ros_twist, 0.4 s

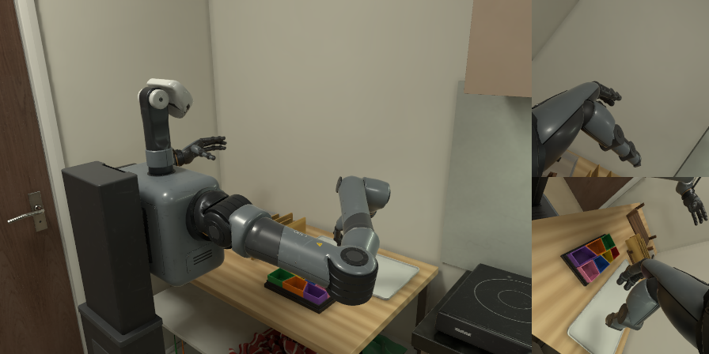R 498 -285 195, 41 -9 -91, -10 99 -14, 60, tips 17 8 124, 27 85 125, 6 85 125, -13 40 66. L 520 341 388, 49 -87 -8, -84 -44 -32, 96, tips 17 13 122, 29 -106 123, 6 -107 125, -18 -107 121. Base. Camera -517 -899 795, 69 66 -31, 68 -73 -3

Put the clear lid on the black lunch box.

right_twist: {linear: {x: -0.049, y: -0.198, z: 0.002}, angular: {x: -0.08, y: -0.19, z: 0.01}}
right_gripper: {position: 0.060}
right_thumb: {thumb_x: 0.000, thumb_y: 0.000, thumb_z: 0.000}
right_index: {index_x: 0.000, index_y: 0.000, index_z: 0.000}
right_middle: {middle_x: 0.000, middle_y: 0.000, middle_z: 0.000}
right_ring: {ring_x: 0.000, ring_y: 0.000, ring_z: 0.000}
left_twist: {linear: {x: 0.000, y: 0.000, z: 0.000}, angular: {x: 0.00, y: 0.00, z: 0.00}}
left_gripper: {position: 0.096}
left_thumb: {thumb_x: 0.000, thumb_y: 0.000, thumb_z: 0.000}
left_index: {index_x: 0.000, index_y: 0.000, index_z: 0.000}
left_middle: {middle_x: 0.000, middle_y: 0.000, middle_z: 0.000}
left_ring: {ring_x: 0.000, ring_y: 0.000, ring_z: 0.000}
cmd_vel: {linear: {x: 0.000, y: 0.000}, angular: {z: 0.000}}
